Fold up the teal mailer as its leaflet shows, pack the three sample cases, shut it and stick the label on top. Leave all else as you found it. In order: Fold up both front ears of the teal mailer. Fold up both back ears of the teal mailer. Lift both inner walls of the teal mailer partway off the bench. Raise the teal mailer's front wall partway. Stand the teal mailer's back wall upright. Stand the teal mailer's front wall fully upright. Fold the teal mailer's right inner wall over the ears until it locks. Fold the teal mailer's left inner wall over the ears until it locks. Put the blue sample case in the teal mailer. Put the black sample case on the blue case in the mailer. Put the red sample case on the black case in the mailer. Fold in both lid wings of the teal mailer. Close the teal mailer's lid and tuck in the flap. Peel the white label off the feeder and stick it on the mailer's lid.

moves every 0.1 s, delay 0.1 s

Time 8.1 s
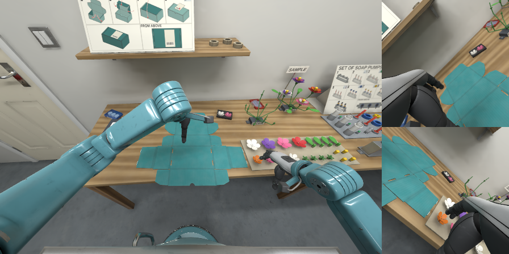C548 R577623303500600500499500600096t515488623i521606624m504606625e607596216 L493590331500600500501500400072t515512623i515395624m506456574e431578293 E500548

Ri496500500m501450480
Ri495500500m502446456
Rm502467457
Rm501488475
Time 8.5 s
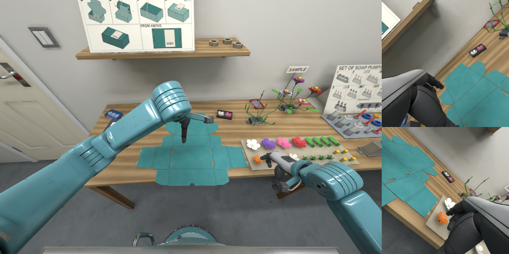C548 R577623303500600500499500600074t515488623i516605624m505549593e607596216 L493590331500600500501500400072t515512623i515395624m506456574e431578293 E500548

hold
Rm500499495
hold
R498500500500497500500t500504501i500490502 L498503499500503500500t500496501i500510502
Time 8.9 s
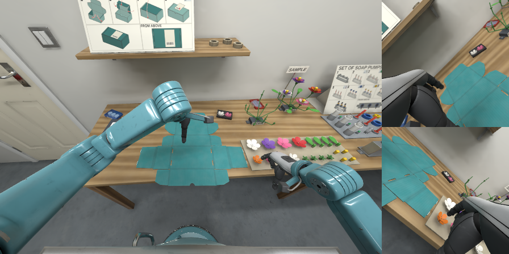C548 R577623303500600500499500600072t515488623i515605624m506544576e607596216 L493590331500600500501500400072t515512623i515395624m506456574e431578293 E500548

R492501501501490501500t500510501i500485501 L493509495501510500500t500490501i500515501
R487502502501484501500t500511501i500485497 L488514491501516499500t500488501i500516497
R484502502501482501500t500511500i500488491 L485516489501518499500t500489499i500512490
R484502502501481501500t500510495i501488483 L486516490501519499500t500490494i501511483
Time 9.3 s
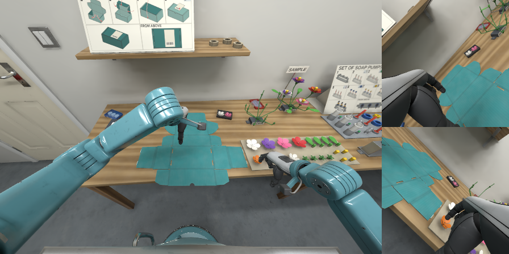C548 R573623304499600501483499599052t515498624i515588623m506544575e611593217 L490594329501600501485501401052t515501624i515413623m506456574e421581288 E500548

R484502502501481501500t500512488i501490487 L487516490501519499500t500488488i501509487
R485502502501481501500t500512483i500497492 L486516490501519499500t500488484i500503493
R484502502501481501500t500509488i499501500 L486516490500519499500t500491491i499500500
R484502502501482502500t500505498i501495498m500500499 L486516490500519499500t500492499i501508497m500500498
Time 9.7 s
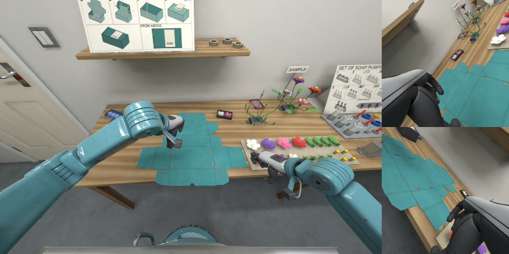C548 R567624304498600502457497590031t516514611i516577608m506544575e615590222 L484601325502600502458503409031t516486611i516422608m506456574e408583280 E500548

R485502503501482502500t499498501i500500499 L486516490501518498500t500498497i500502499m500501500
R485502502501481501500t500501499i500500499 L486515490501518498500t500495497i501506498m500500499
R484502502501481501500t501510495i501494498m500500498 L487515490501519499500t500505499i500497501m500500501
R484502502501481501500t501501497i500500501m500500501 L487516490501519499500t500502499
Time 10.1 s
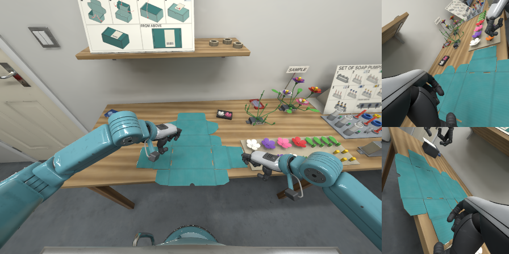C548 R560625305496600502434495575028t515516609i516576607m506544574e618588228 L479607320504600503436505424023t516480608i517428607m506457574e396582272 E500548

R484502503501481501500t500502499i500497500m500499500 L486517490500519499500i499496501
R484502502501481501500t500496500i499504501m500500501 L486516490500518499500
R484502502500482502500 L486516490501518499500
R485502502500482502500 L486516490501519499500
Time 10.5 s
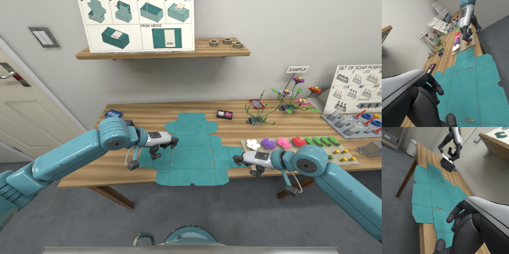C548 R553626306494600502416494555025t516519607i516575607m506543574e617588236 L473614316506600502418506444028t516483607i516424608m506457574e388579265 E500548

R484502502501481501500i500501500 L486516490501519499500
R484502502501481501500 L487516491501519499500
R484502503501481501500 L487516490501519499500
R485503503501482501500 L487516491501519499500
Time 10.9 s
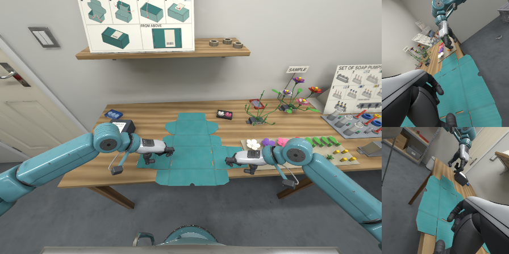C548 R546627307492600501405492530027t516518607i516576608m506544574e614590245 L468621312508600502406509468028t516483607i516424608m506457574e383576262 E500548

R487504502501482501500 L487516491501519499500
R488506501501483501500 L489518492500517499500
R488512502501486501500 L491522493500513500500
R489519502500490501500 L494527495500509500500
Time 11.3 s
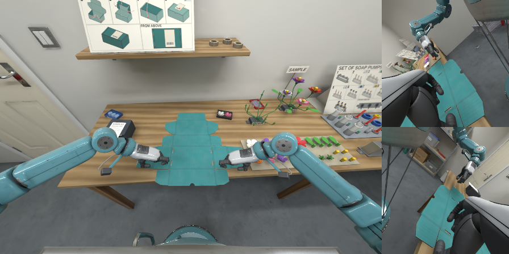C548 R541629308490600501401490505027t516518607i516576608m506544574e609592252 L463628308510599501401510493028t516483607i516424608m506457574e383577260 E500548

R493527501 L497531497
R497527500 L500528499
R499516499 L501516499
hold
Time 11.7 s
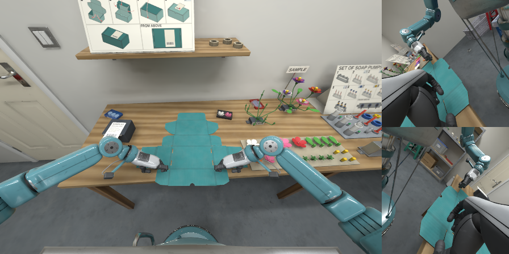C548 R538639308489599499401489499027t516518607i516576608m506544574e605595252 L462639307510599500401510499028t516483607i516424608m506457574e385581259 E500548

R500500500
hold
Li503504502
Li505508504
Li505513497
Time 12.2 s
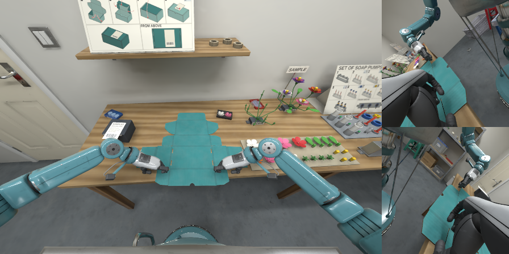C548 R538640308489599500401489499027t516518607i516576608m506544574e605595252 L462640307510599500401510499026t516483607i519427610m506457574e385581259 E500548

Li503515493
Li501515492
Li500513491
Li499512490
